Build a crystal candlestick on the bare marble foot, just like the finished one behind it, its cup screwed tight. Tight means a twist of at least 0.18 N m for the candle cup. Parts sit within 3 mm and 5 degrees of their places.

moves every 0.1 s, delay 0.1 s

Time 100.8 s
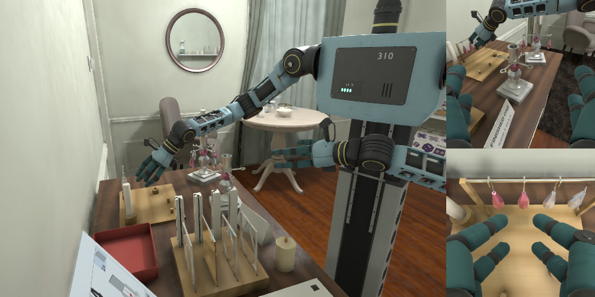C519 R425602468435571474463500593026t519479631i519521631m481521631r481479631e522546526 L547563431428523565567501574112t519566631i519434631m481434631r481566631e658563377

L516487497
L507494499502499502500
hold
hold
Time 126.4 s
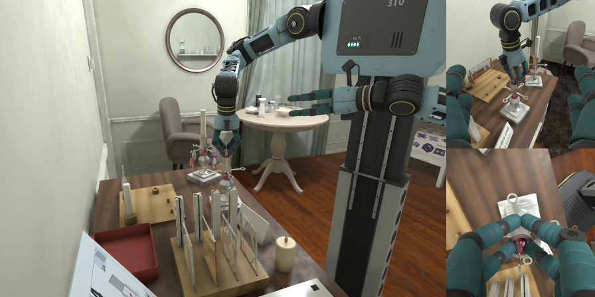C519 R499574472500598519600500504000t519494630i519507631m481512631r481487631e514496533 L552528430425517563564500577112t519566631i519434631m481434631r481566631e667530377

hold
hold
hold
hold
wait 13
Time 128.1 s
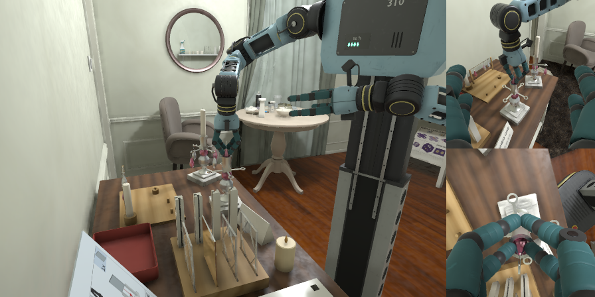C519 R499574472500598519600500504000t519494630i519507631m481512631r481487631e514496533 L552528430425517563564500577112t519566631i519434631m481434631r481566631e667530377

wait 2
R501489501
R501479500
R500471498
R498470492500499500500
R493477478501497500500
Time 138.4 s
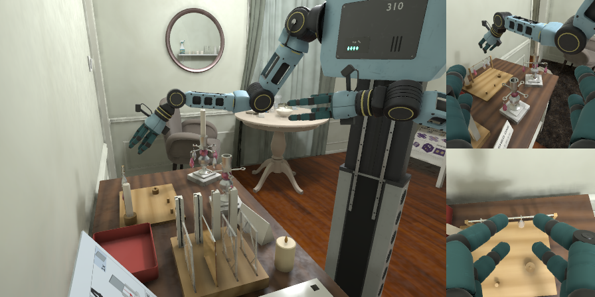C519 R420576477436574480471500596026t519479631i519521631m481521631r481479631e530538503 L552533430425518563564500577112t519566631i519434631m481434631r481566631e667536377

R501531500e500528499 L501532500e500528500
R502529500e500528499 L502529500e500528500
R502526500e500528500 L502528500e500528500
R502526500e500528500 L502527500e500528500
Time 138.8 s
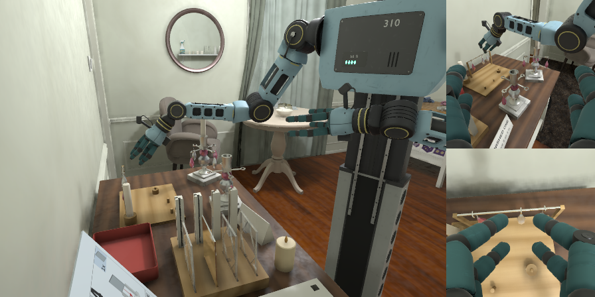C519 R419586477436574480471500596026t519479631i519521631m481521631r481479631e530544503 L552542430425517563564500577112t519566631i519434631m481434631r481566631e667543377

R501526500e499528500 L501527500e500528499
R501527500e499528500 L501527500e499528499
R501527500e499528500 L501528500e500528500
R501524500e500528500 L502525500e500528500
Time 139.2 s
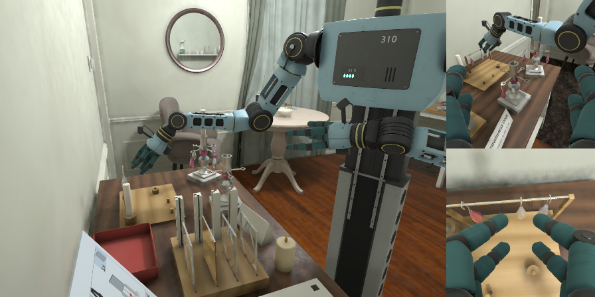C519 R420595477436574480471500596026t519479631i519521631m481521631r481479631e530554503 L552551430425517563564500577112t519566631i519434631m481434631r481566631e667552377

R501518500e500525501 L502519500e499526500
Re499517501
hold
hold
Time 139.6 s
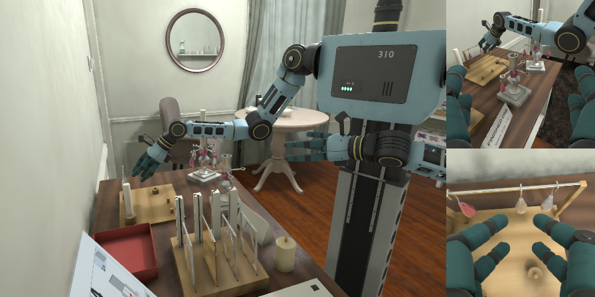C519 R419602477436574480471500596026t519479631i519521631m481521631r481479631e530562503 L552558430425518563564500577112t519566631i519434631m481434631r481566631e667561377

hold
R501501500
R496506499
R491513498
R486518496
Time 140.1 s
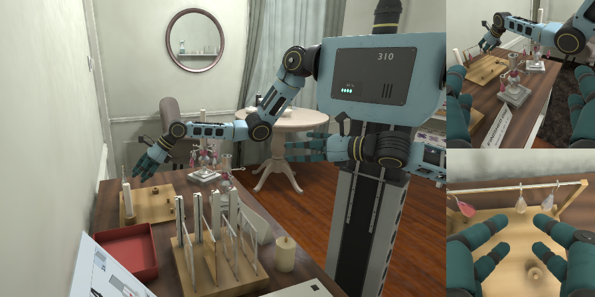C519 R419602477436574480471500596026t519479631i519521631m481521631r481479631e530562503 L552558430425517563564500577112t519566631i519434631m481434631r481566631e667561377

R483521496
R484519495
R486517496
R489513497
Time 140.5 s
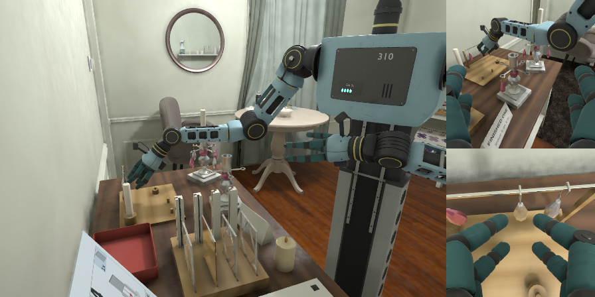C519 R413610475436574480471500596026t519479631i519521631m481521631r481479631e523559498 L552558430425518563564500577112t519566631i519434631m481434631r481566631e667561377

R492510498
hold
hold
R501500500
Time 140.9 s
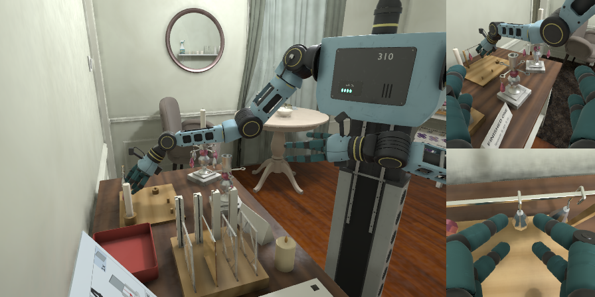C519 R410613474436574480471500596026t519479631i519521631m481521631r481479631e520557496 L552558430425518563564500577112t519566631i519434631m481434631r481566631e667561377

hold
Rt500505500i500495500m500495500r500505500
hold
Rt500505500i500495500m500495500r500505500
Rt500503499i500496499m500497499r500504499
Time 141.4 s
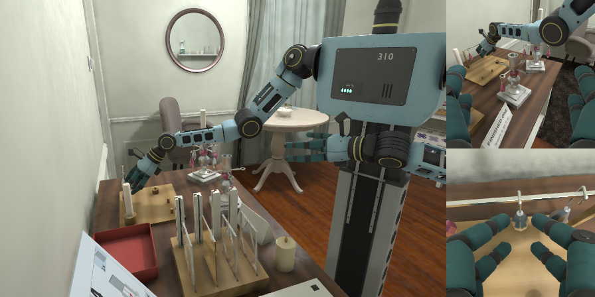C519 R410613474436574480471500596020t519483631i519518631m481518631r481482631e520557496 L552558430425518563564500577112t519566631i519434631m481434631r481566631e667561377

Rt500508497i500488496m500489496r500512496
Rt500511496i500483493m500485494r500516494
Rt500508497i500487495m500490496r500510496
Rm500495498
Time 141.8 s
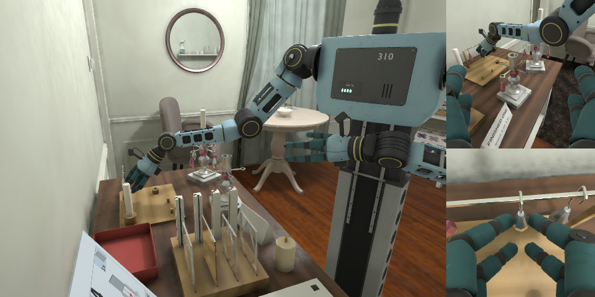C519 R410613474436574480471500596013t519486630i519515631m481507628r481494628e520557496 L552558430425517563564500577112t519566631i519434631m481434631r481566631e667561377

Rt500506498i500490496m500499500r500500499
Rt500505499i500492497m500501501r500499501
Rt500504499m500502501r500498501
Ri500493498
R501498500t500503499i500494498m500503501r500498501
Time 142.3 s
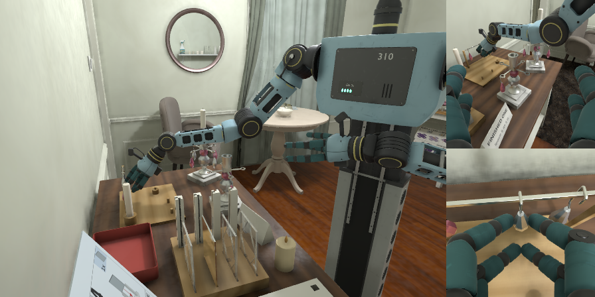C519 R410613474436574480471500596014t519485631i519515631m481508628r481492628e520557496 L552558430425517563564500577112t519566631i519434631m481434631r481566631e667561377

R501495500i500495498m500503501r500497501
R501492500
R501490500500500499500t500503499
R501491500501500497500
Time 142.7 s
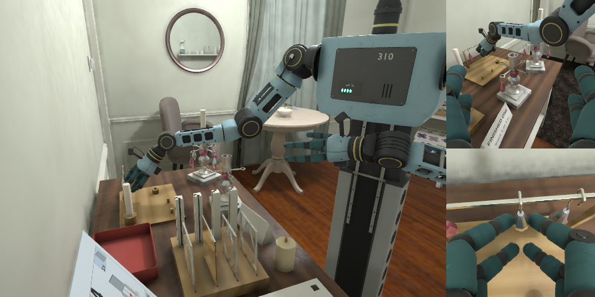C519 R410612474436574480471500596015t519485631i519516631m481511629r481490629e520557496 L552558430425518563564500577112t519566631i519434631m481434631r481566631e667561377

R500492499503500493500t500504499i500493498m500499500r500501500
R500493499504500489500
R499495499505500486500t500505498i500492497m500498499r500502499
R500499499505500486500i500492498m500499500
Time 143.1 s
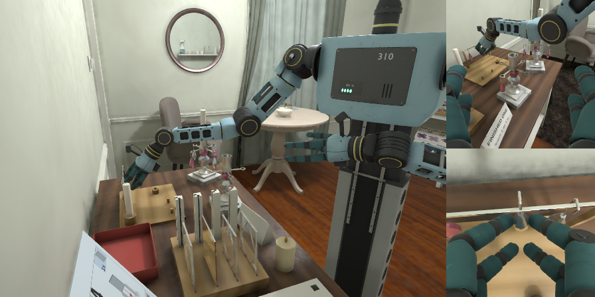C519 R410610474442580483471499596014t519485631i519516631m481510629r481490629e516554495 L552558430425517563564500577112t519566631i519434631m481434631r481566631e667561377

R500503500504500490500t500504499i500493498r500501500
R502507500t500503499i500494498m500501500r500499500
R502510501501500497500i500493498
R503510501i500494498m500501500
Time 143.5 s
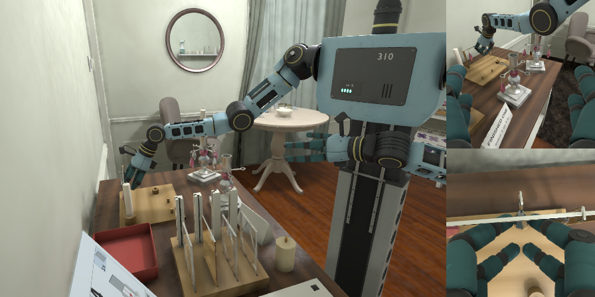C519 R410612474451586486471498596014t519485631i519516631m481510629r481491629e511549492 L552558430425517563564500577112t519566631i519434631m481434631r481566631e667561377

R506508502m500501501r500499501
R509504503
R513502504t500504499i500493498m500499500r500501500
R516499505
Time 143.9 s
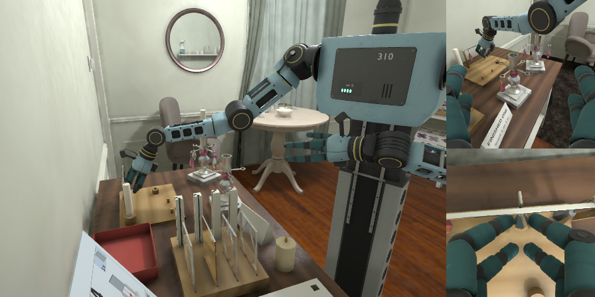C519 R411614475452587486471499596014t519485631i519516631m481511630r481490629e512550492 L552558430425518563564500577112t519566631i519434631m481434631r481566631e667561377

R519497506i500494498m500499500
R521493507t500503499i500495498m500501500r500499500
R523487508i500496499m500502501r500498501
R524479508500499500500t500502500m500503501r500497501
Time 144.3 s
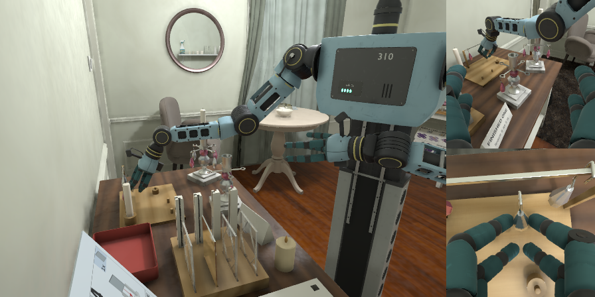C519 R416614477452587486470499596014t519485631i519516631m481510629r481491629e518555496 L552558430425518563564500576112t519566631i519434631m481434631r481566631e667561377

R529472507500496501500i500497499m500503501r500497501
R534468505499492502500t500501500
R545465501498484504500i500497499
R554462498497476505500m500502500r500498500e544510538
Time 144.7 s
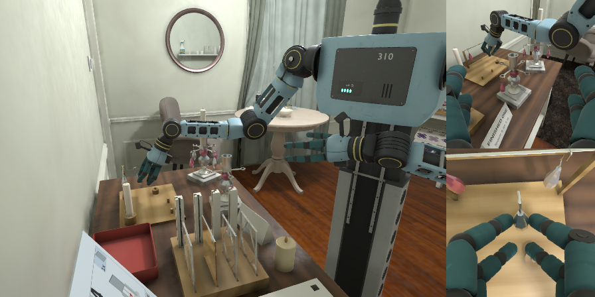C519 R426605479451586484466498594015t519485632i519516631m481513630r481488630e530562505 L552558430425517563564500576112t519566631i519434631m481434631r481566631e667561377

R561461495496471506500i500498499e547505540
R564459494495468506500
R565459493494467505500t500502499i500497499
R566459493493466505500t500503499i500495499m500497500r500503500
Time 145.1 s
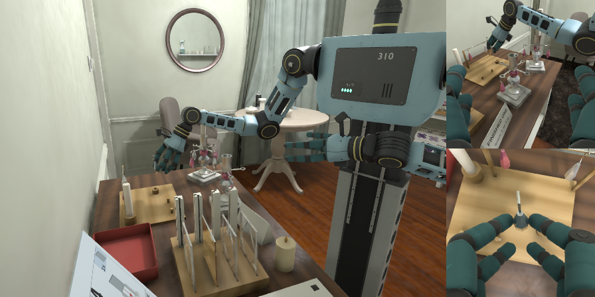C519 R445592478453581466439498579016t519485632i519516631m481515630r481486630e545563518 L552558431425517563564500576112t519566631i519434631m481434631r481566631e667561377

R566459493493466504500t500504498i500493498m500495499r500505499
R565459493492466504500t500506498i500491497m500493498r500506498
R565459492492466503500t500505498i500492497m500496498
R566461492492466502500t500503499i500494498m500499500r500501500
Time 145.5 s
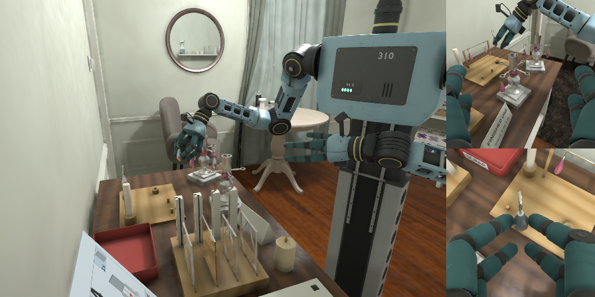C519 R464581476463577447417499556014t519486631i519516631m481511630r481490629e554561525 L552558430425517563564500576112t519566631i519434631m481434631r481566631e667561377

R567467492491466501500i500495498m500502501r500498501
R568475492491467501500t500502499i500496498m500504501r500497501
R561487493492471500500i500497499r500497501
R551499494493476500500t500502500m500503501r500497501
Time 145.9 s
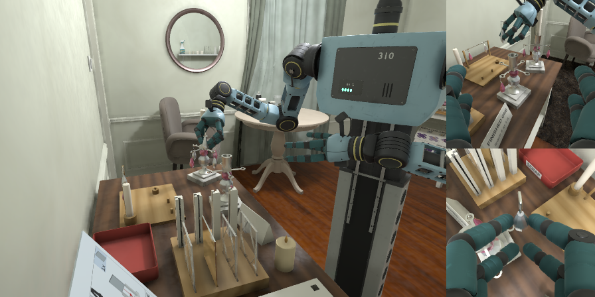C519 R486569473484570431403500523014t519485631i519516631m481511630r481490629e563559529 L552558430425517563564500576112t519566631i519434631m481434631r481566631e667561377

R535510496495483499500t500504499i500494498m500499500r500501500
R521517497t500506498i500490497m500495498r500505498
R510515498i500491497m500495498r500505498
Rt500505499i500492498m500497499r500502499
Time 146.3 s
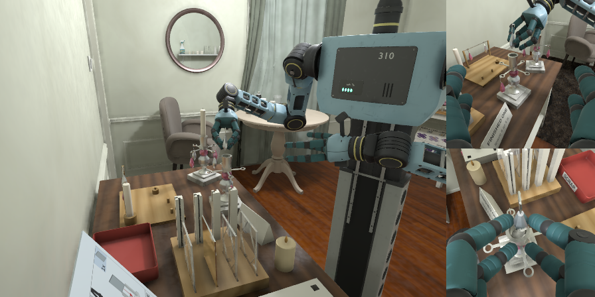C519 R499571472499566425400501502014t519486631i519516631m481512630r481490630e570558529 L552558430425517563564500576112t519566631i519434631m481434631r481566631e667561377

R501503500500499500500t500503499i500494498m500501500r500499500
Ri500495498m500502501r500497501
Rt500502499m500503501
Ri500496499m500503501r500497501
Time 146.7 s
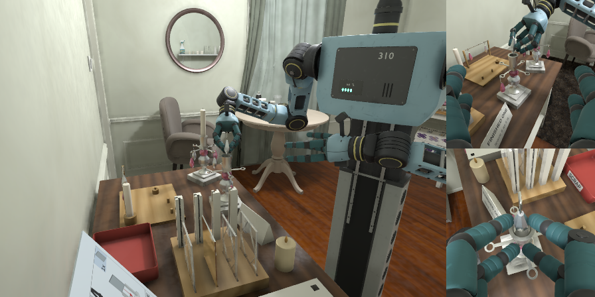C519 R500573472501566425400501500014t519486631i519516631m481510629r481491629e571558529 L552558430425517563564500577112t519566631i519434631m481434631r481566631e667561377

Rm500503501
Rt500503499i500495499m500501501r500500501
Rt500504499i500493498m500498500r500502500
R500500500i500492497m500497499
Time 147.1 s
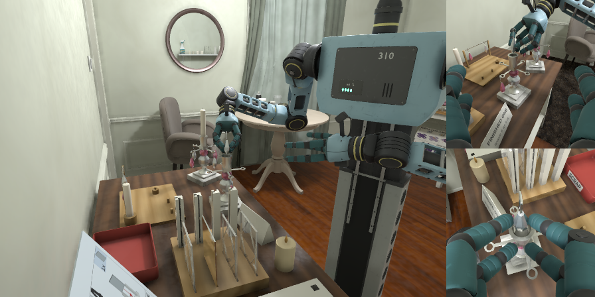C519 R500573472501566425400501500014t519485631i519516631m481512630r481489630e571558529 L552558430425517563564500577112t519566631i519434631m481434631r481566631e667561377

Ri500493498m500498499
Rt500503499i500495498m500501500r500499500
Ri500496499
Rt500502499i500497499m500503501r500497500
Rr500497501
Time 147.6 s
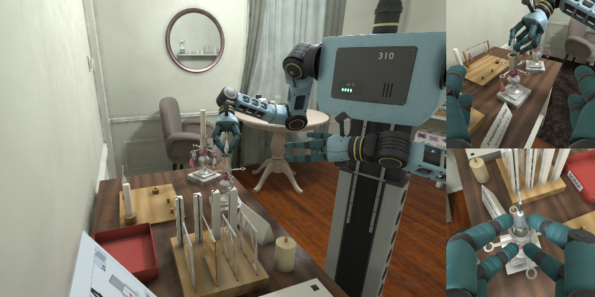C519 R500573472501566425400501500014t519485631i519516631m481511629r481490630e571558529 L552558430425517563564500577112t519566631i519434631m481434631r481566631e667561377

R501501500i500497499m500503501
R501505499499500500500t500503499i500495498m500499500r500501500
R502508499498500499500t500505499i500493498m500497499r500504499
R501510500i500492497m500496498
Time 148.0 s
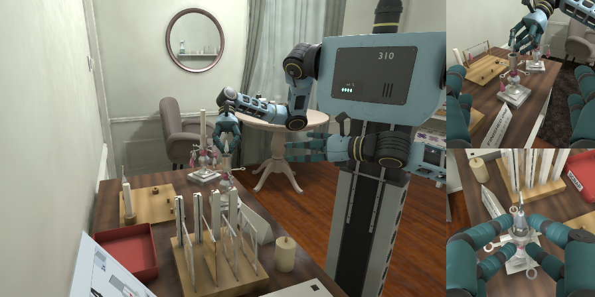C519 R500574472501566425400501500015t519485631i519516631m481513630r481488630e571558529 L552558430425517563564500577112t519566631i519434631m481434631r481566631e667561377

R501511500m500497499
R501511500t500503499i500494498m500499500r500501500
R501509500t500502499i500497499m500501500r500499500
R501506500t500500499i500501500
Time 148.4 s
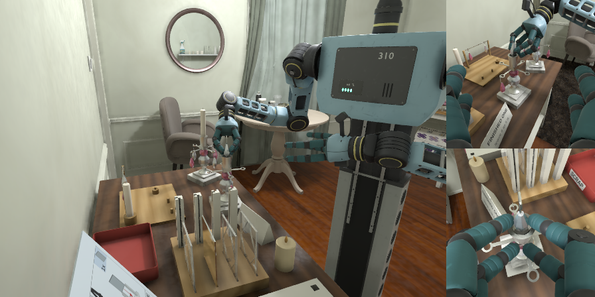C519 R500578472502564423400502500014t519486631i519516631m481510629r481491629e573559528 L552558430425517563564500577112t519566631i519434631m481434631r481566631e667561377

Rt500498500i500502500m500503500r500497500
Rt500496500i500504500m500505500r500495500
Rt500491500i500508500m500509501r500489501
Rt500493500i500506500m500509501r500490501
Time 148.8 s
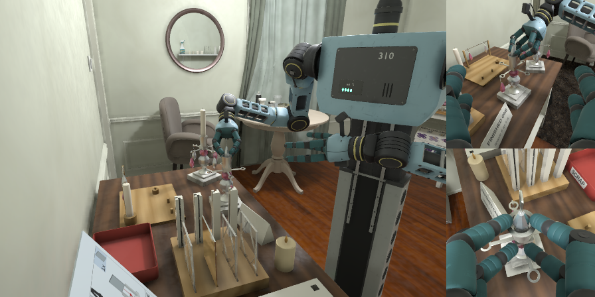C519 R500579472502565424400502500020t519483631i519518631m481513629r481488630e573559528 L552558430425517563564500577112t519566631i519434631m481434631r481566631e667561377

Rm500508502r500491501
Ri500501500
hold
hold
